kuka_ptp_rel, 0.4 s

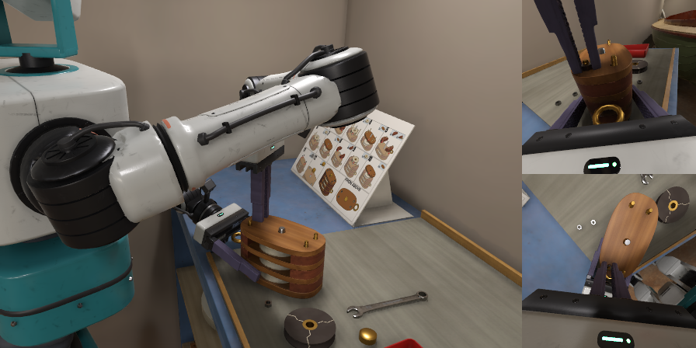R joints 106 13 -107 92 -74 77 139, 445 -17 130, 0 0 -100, -90 -43 0, 12. L joints 67 38 -111 101 -125 -11 6, 438 -59 34, 25 -92 -31, -97 -26 0, 98. Torso joints 389. Base. Camera -59 -652 552, 58 72 -38, 79 -62 1

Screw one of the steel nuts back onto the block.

R: PTP_REL {A1 0.01, A2 -0.01, A3 -0.02, A4 0.03, A5 -0.05, A6 -0.02, A7 0.21}
R: GRIP(27.2)
L: GRIP(88.2)
